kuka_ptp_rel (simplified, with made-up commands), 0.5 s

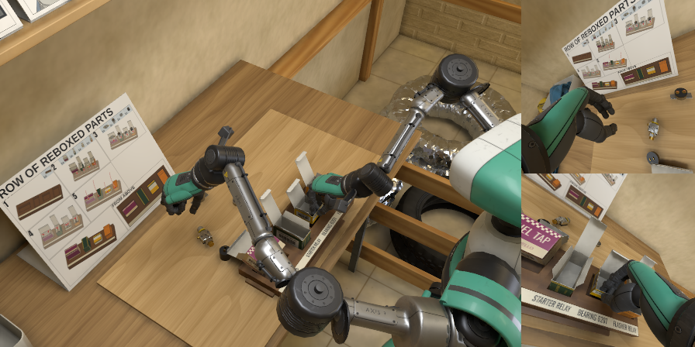R joints 124 28 -111 123 59 -77 109, 478 -11 931, 11 5 -99, 99 -13 10, 0, tips 15 40 124, 24 51 126, 6 54 125, -10 42 56, -22 41 51. L joints 119 35 -97 69 72 -79 59, 691 241 1051, 0 -1 -100, -91 -42 1, 16, tips 15 -31 125, 24 -62 125, 6 -62 125, -10 -40 66, -21 -39 60. Torso joints 199. Base. Camera 119 802 2009, 37 -57 -73, -83 -55 0

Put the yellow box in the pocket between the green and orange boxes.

R: PTP_REL {A1 -2.12, A2 -0.72, A3 -1.36, A4 -0.10, A5 -3.33, A6 0.39, A7 2.10}
